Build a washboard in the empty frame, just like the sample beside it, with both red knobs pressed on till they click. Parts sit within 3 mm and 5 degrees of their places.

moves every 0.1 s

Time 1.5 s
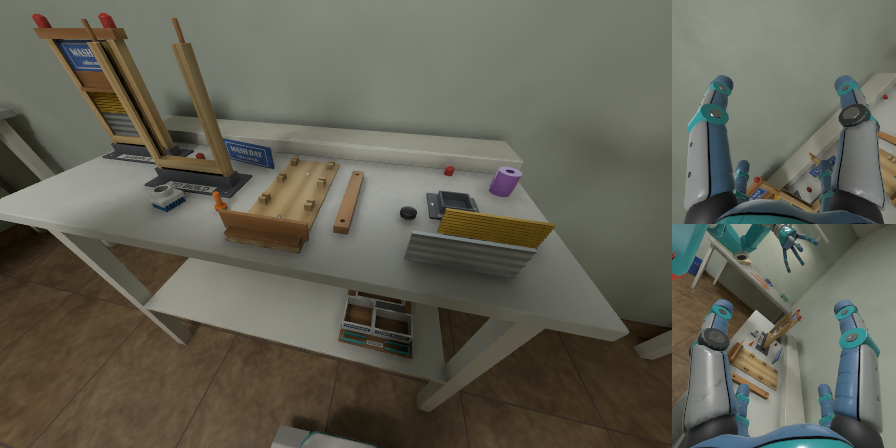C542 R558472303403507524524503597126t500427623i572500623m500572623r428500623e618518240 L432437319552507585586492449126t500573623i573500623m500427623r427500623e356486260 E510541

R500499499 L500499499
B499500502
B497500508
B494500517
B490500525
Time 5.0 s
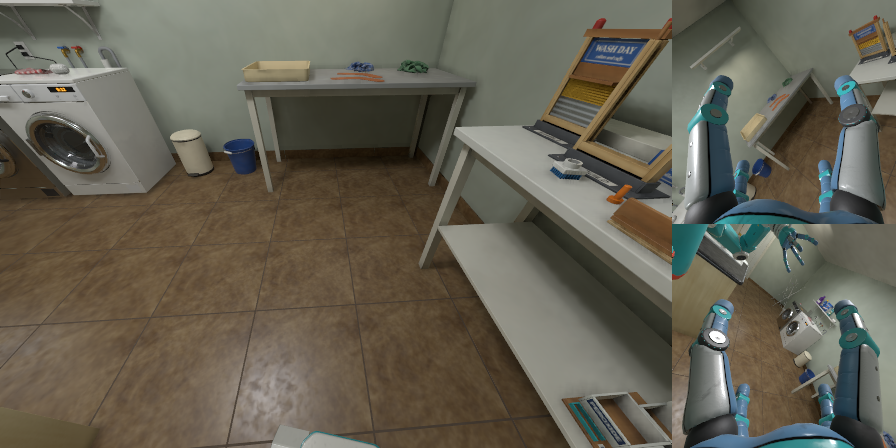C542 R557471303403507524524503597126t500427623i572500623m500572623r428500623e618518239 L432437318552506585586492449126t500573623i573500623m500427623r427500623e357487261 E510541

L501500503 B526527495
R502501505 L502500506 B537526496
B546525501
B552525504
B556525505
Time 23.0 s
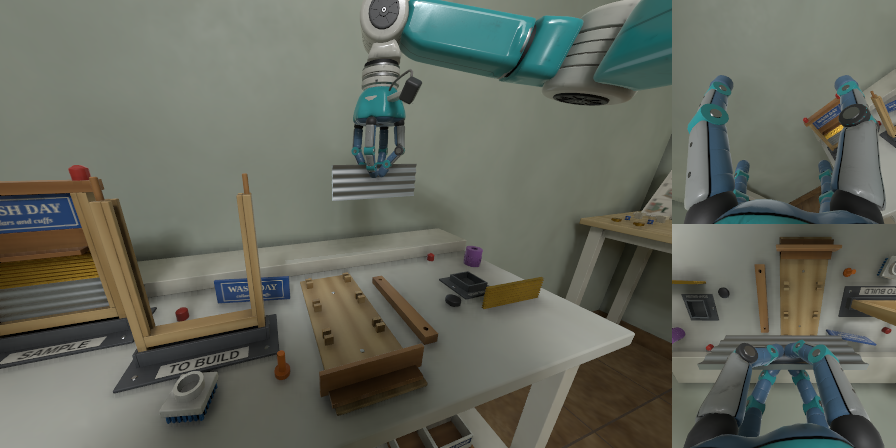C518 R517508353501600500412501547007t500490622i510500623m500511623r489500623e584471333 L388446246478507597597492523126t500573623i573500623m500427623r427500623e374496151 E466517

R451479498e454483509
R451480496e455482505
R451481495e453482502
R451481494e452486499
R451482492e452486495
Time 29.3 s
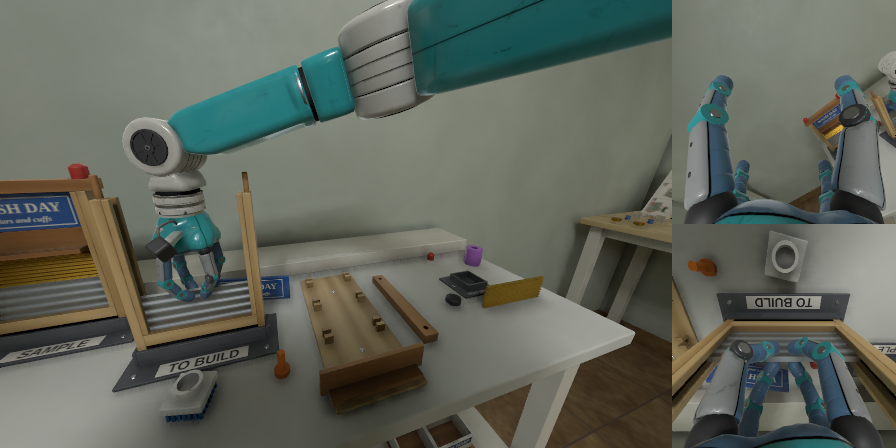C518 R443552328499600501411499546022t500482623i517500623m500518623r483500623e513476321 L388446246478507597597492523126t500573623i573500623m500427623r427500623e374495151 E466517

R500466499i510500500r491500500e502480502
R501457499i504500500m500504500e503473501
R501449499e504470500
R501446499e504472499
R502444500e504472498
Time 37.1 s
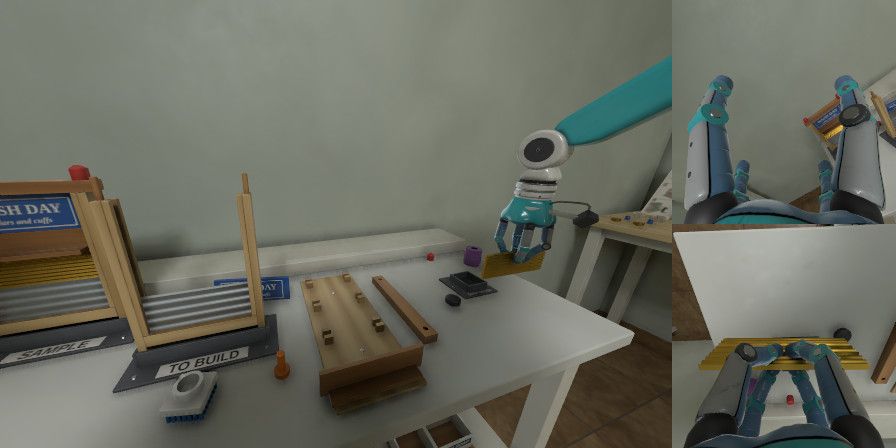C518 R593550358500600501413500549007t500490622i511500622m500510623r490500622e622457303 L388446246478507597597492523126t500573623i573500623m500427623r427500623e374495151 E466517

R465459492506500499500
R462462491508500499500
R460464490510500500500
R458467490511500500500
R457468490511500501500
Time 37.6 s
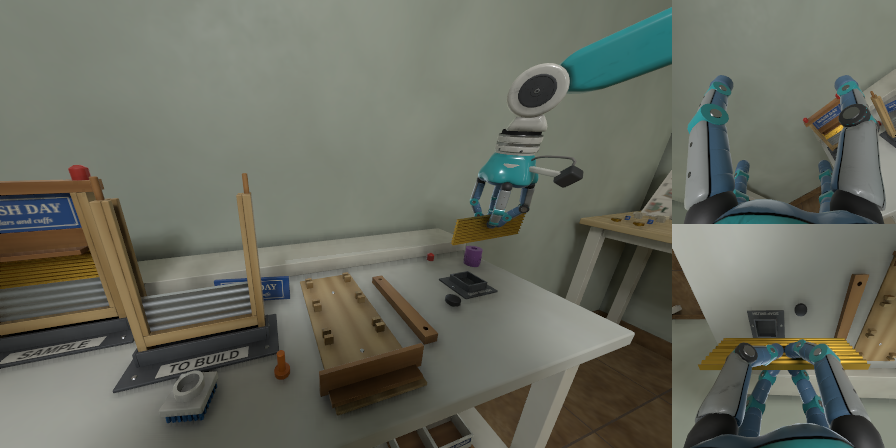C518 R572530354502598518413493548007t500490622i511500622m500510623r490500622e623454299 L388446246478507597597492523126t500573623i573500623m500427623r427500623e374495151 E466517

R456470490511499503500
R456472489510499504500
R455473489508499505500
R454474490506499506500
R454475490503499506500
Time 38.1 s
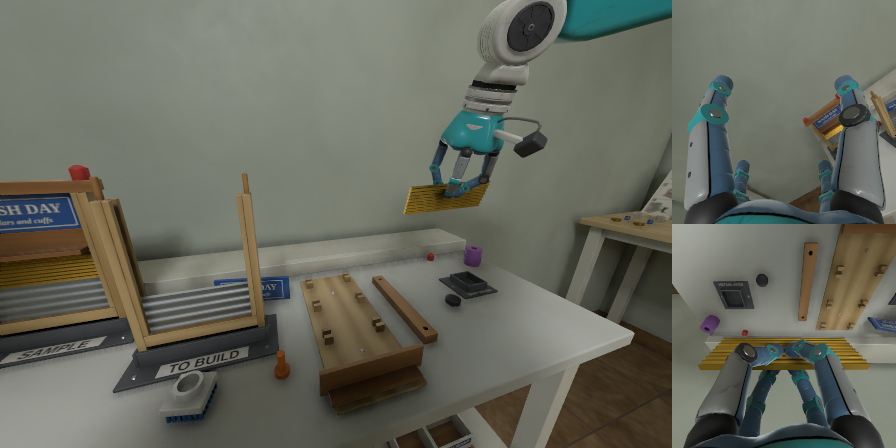C518 R547514349494594535413478544007t500490622i511500622m500510623r490500622e618452306 L388446246478507597597492523126t500573623i573500623m500427623r427500623e374495151 E466517

R454475490501499505500e474490523
R453476490499499505500
R452477490499499505500
R452479490499498506500
R452479490498498506500
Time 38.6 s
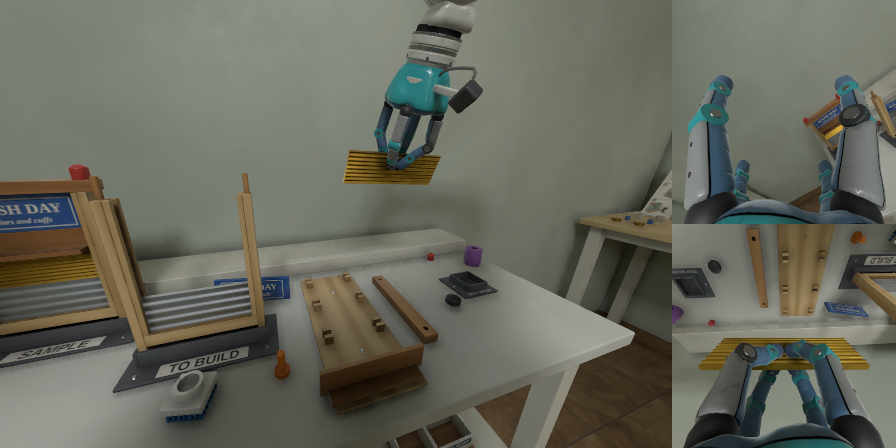C518 R523503344485593535415470543007t500490622i511500622m500510623r490500622e601447319 L388446246478507597597492523126t500573623i573500623m500427623r427500623e374495151 E466517

R452479490498499505500
R451481490497499504500e459487515
R450482490495499503500e455487512
R450483490494499501500
R450484490492499498500
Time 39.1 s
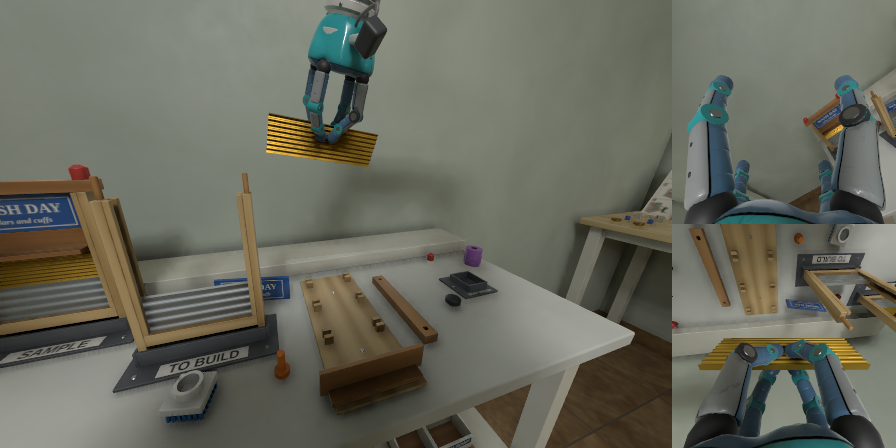C518 R492492338477594526416468543007t500490622i511500622m500510623r490500622e577441327 L388446246478507597597492523126t500573623i573500623m500427623r427500623e374495151 E466517

R449484490491499496500
R448486490490499494500
R448488490490499492500e433496494
R447491490491499491500e431499488
R447495490493500492500e430504482
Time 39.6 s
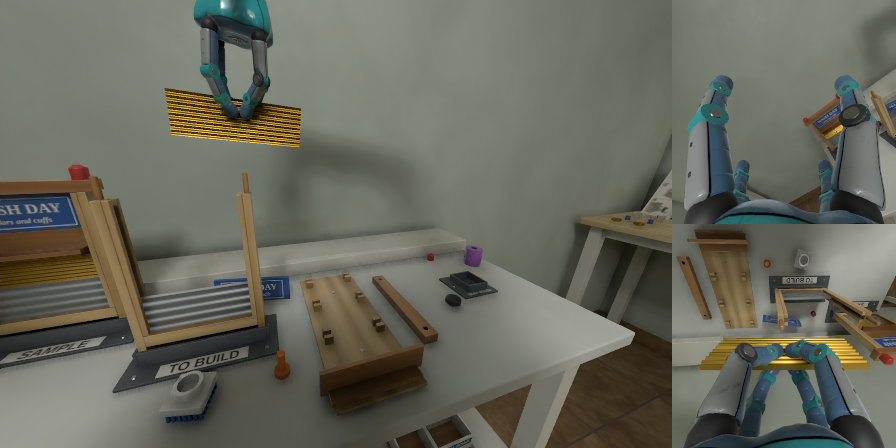C518 R464487332490599508412488546007t500490622i511500622m500510623r490500622e541439326 L388446246478507597597492523126t500573623i573500623m500427623r427500623e374495151 E466517

R451502490494500493500
R458507491496500495500
R472509494498500497500
R486509498
R494509500
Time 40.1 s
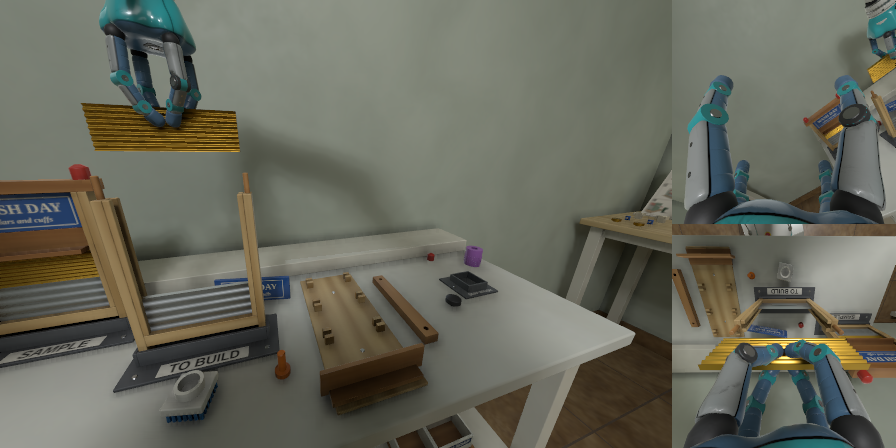C518 R445491328500600500412500547007t500490622i511500622m500510623r490500622e516445316 L388446246478507597597492523126t500573623i573500623m500427623r427500623e374495151 E466517

R497508499
R498504499500500500500
hold
hold
hold
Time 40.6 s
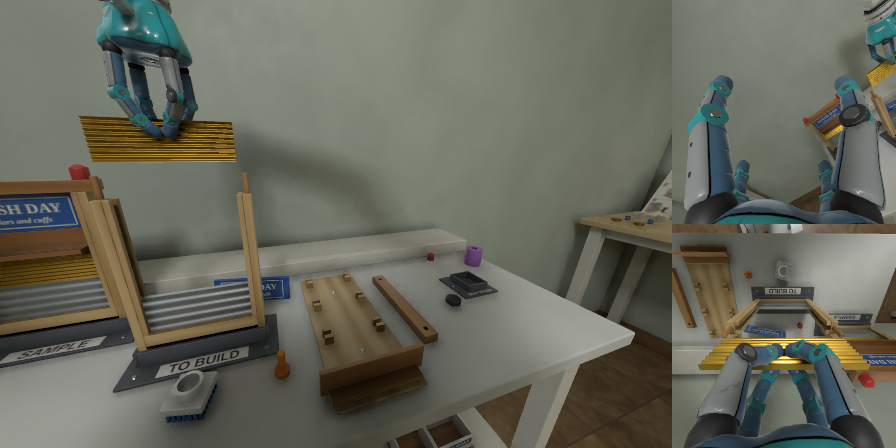C518 R443494328500600500412500547007t500490622i511500622m500510623r490500622e515447316 L388446246478507597597492523126t500573623i573500623m500427623r427500623e374495151 E466517

hold
R501507500
R501516500500500499500
R501521500
R500522500
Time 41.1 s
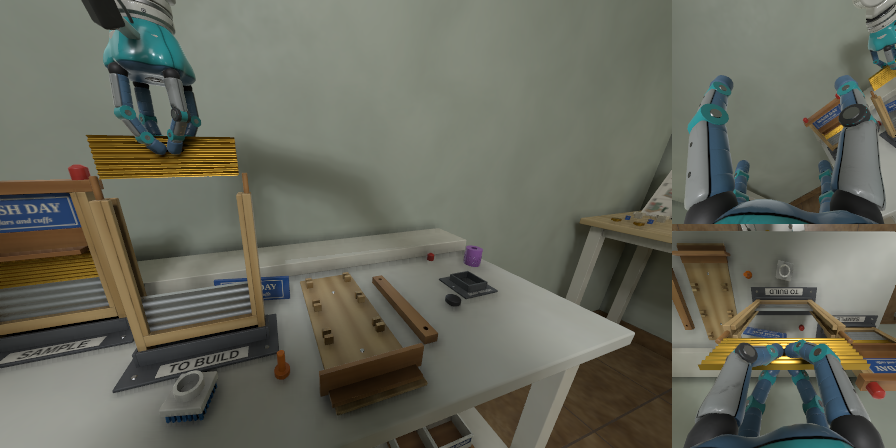C518 R444500328500600500412500547007t500490622i511500622m500510623r490500622e515450318 L388446246478507597597492523126t500573623i573500623m500427623r427500623e374495151 E466517

R501517500e502504503
R501512499e501503502
R501509499e501506503
R501513499e500507503
R500522500e500509503
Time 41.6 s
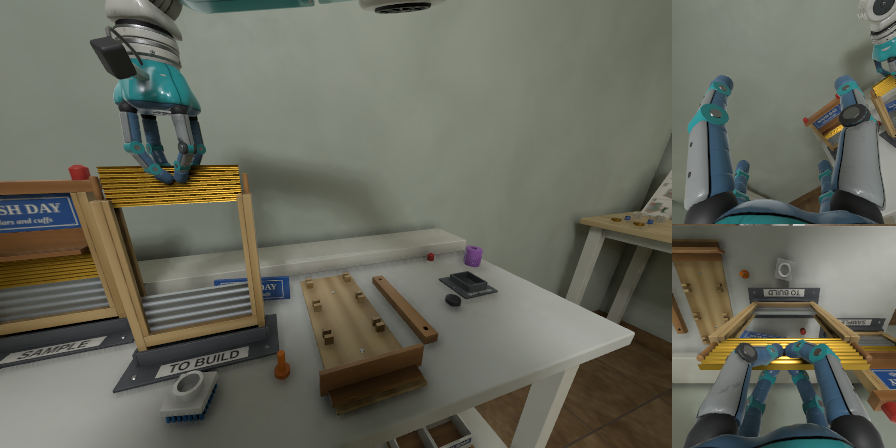C518 R444509329500600500411500547007t500490622i511500622m500510623r490500622e516453319 L388446246478507597597492523126t500573623i573500623m500427623r427500623e374495151 E466517

R500532500
R501539499
R501542499
R500543500
R500540500
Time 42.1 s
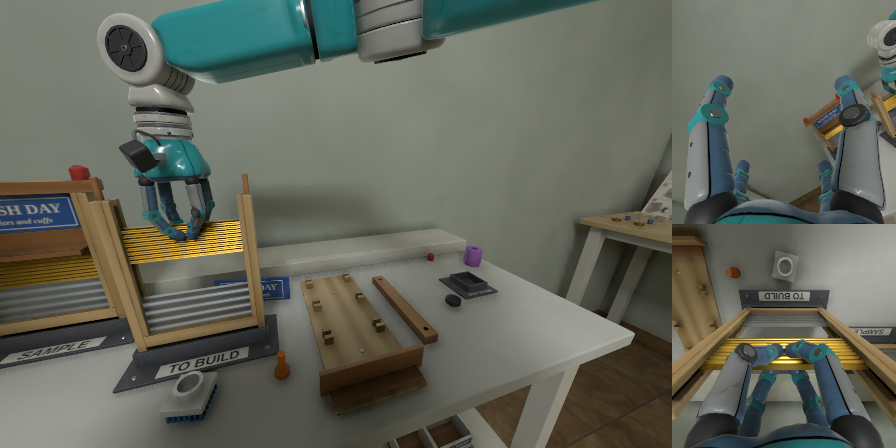C518 R444531329501600500411501546007t500490622i511500622m500510623r490500622e515465322 L388446246478507597597492523126t500573623i573500623m500427623r427500623e374496151 E466517

R500531499
R501523499e496510499
R501514500e498505499
R500508500
R500504499
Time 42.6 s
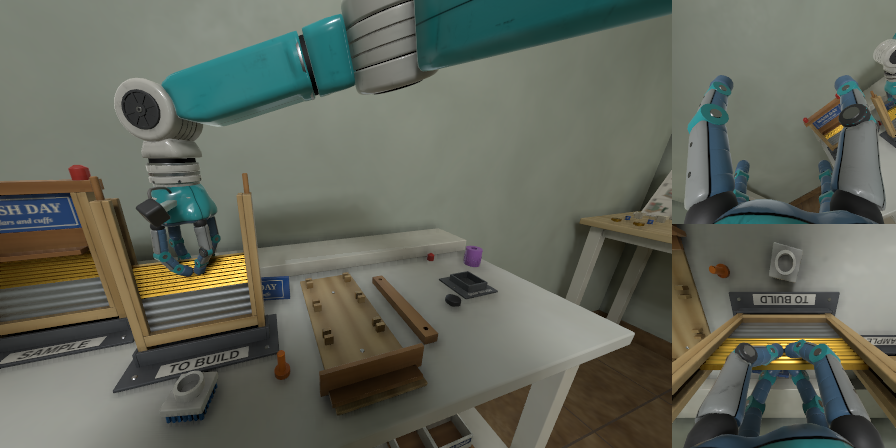C518 R444543329500600500411500547007t500490622i511500622m500510623r490500622e513471322 L388446246478507597597492523126t500573623i573500623m500427623r427500623e374495151 E466517

hold
Rt500514491i478499485m500477484r521499486
hold
Rt500511494i483499490m500482489r517499490
R501499499t500504498i494500497m500494497r506500497
R501498499t500499500i501500500m500501500r499500500
R500497500t500498500i502500500m500502500r498500500
R500494500t500497500i503500500m500503500r497500500
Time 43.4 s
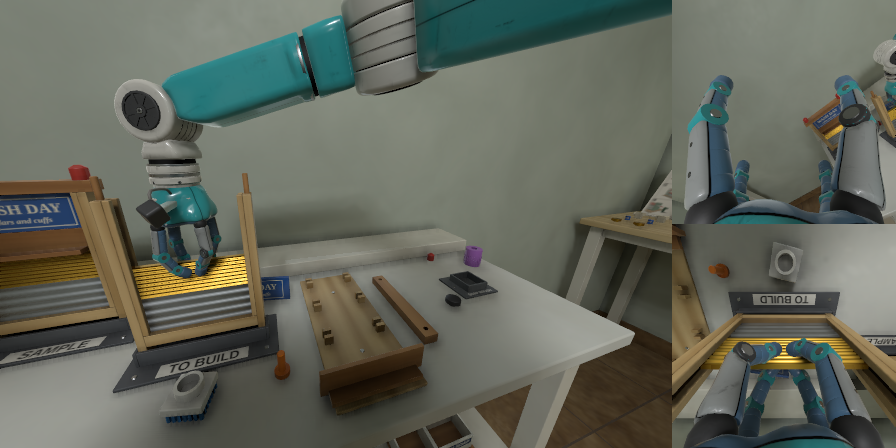C518 R444543329500600500411500547013t500487623i513500623m500513623r487500623e513471322 L388446246478507597597492523126t500573623i573500623m500427623r427500623e374495151 E466517

R501487499t500496500i504500500m500504500r496500500
R501479499501501502500t500487500i513500500m500514500r487500500
R501468499502501504500
R502457499504500507500t500492500m500509500
R505451498507500511500
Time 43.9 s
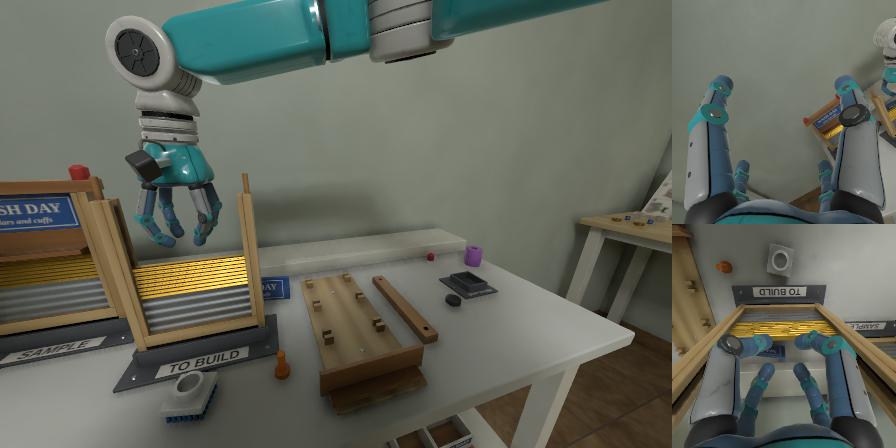C518 R444527329492600505412491547038t500474623i525500623m500525623r475500623e518462324 L388446246478507597597492523126t500573623i573500623m500427623r427500623e374495151 E466517

R508449497508500514500e532463509
R513449496509500515500e537462507
R519453496510500514500e541467506
R528459494508500512500e546472505
R538466493507500509500
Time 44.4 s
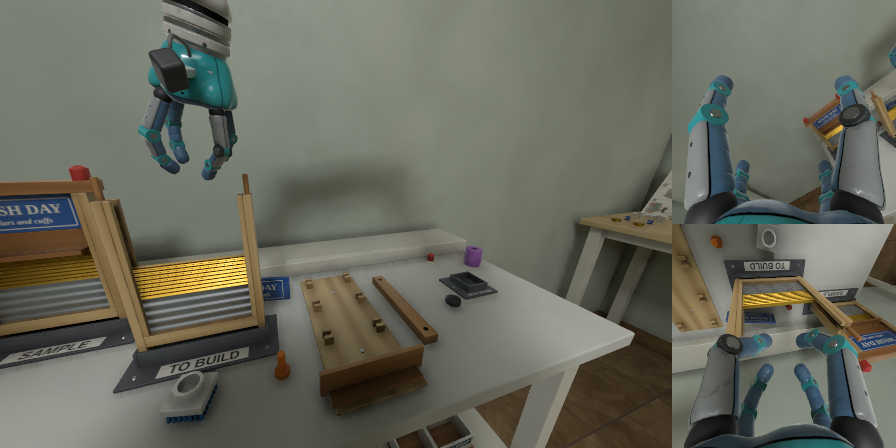C518 R452504327468593520418463543039t500474623i526500623m500526623r474500623e540444328 L388447246478507597597492523126t500573623i573500623m500427623r427500623e374496151 E466517

R546480492
R550495491502500500500
R550508491501500497500
R548518491500501495500
R546525492500501495500
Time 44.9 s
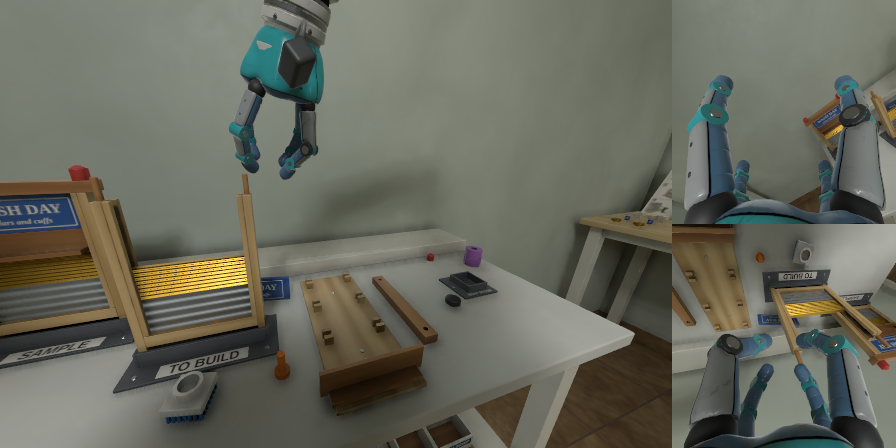C518 R480504323469592525418461542039t500474623i526500623m500526623r474500623e564440329 L388446246478507597597492523126t500573623i573500623m500427623r427500623e374496151 E466517

R543530493499500495500e528508501
R539534494498500494500e522510501
R536537494496501493500
R532540495494501491500
R529542496492500489500
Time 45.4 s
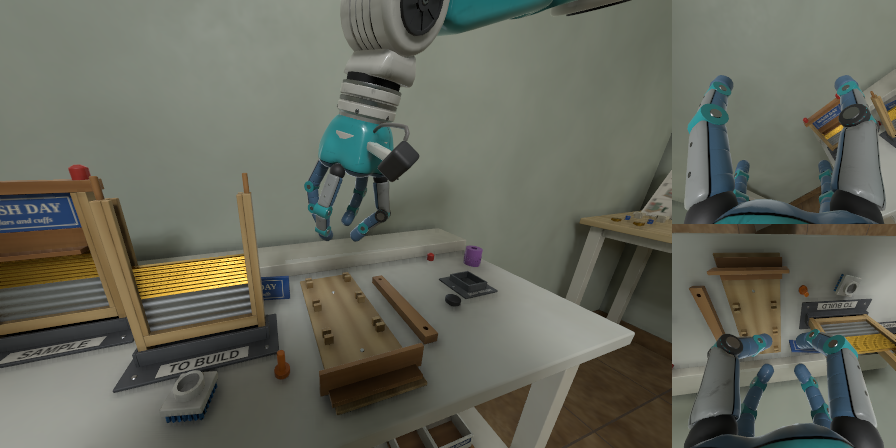C518 R499522320480596520415472544039t500474623i526500623m500526623r474500623e575447330 L388446246478507597597492523126t500573623i573500623m500427623r427500623e374495151 E466517

R525544496490500489500
R522545497490500489500e496521508
R517547498491500491500e491522508
R513546498493500493500
R509538499495500495500
